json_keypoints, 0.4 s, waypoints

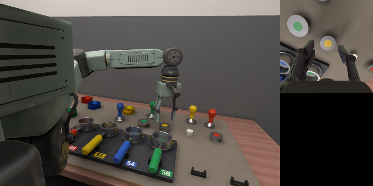R 669 -166 75, -1 0 -100, 51 -86 -1, 60. Base. Camera 78 -225 336, 92 27 -27, 30 -95 6
{"arm": {"points": [669.9, -166.1, 195.1, 648.5, -131.2, 75.4, 689.6, -200.3, 74.9]}, "base": [0.0, 0.0, 0.000]}

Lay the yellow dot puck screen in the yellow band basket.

{"arm": {"points": [673.0, -168.2, 189.2, 652.6, -133.4, 69.1, 694.3, -203.3, 69.4]}, "base": [-0.5, -0.1, 0.000]}
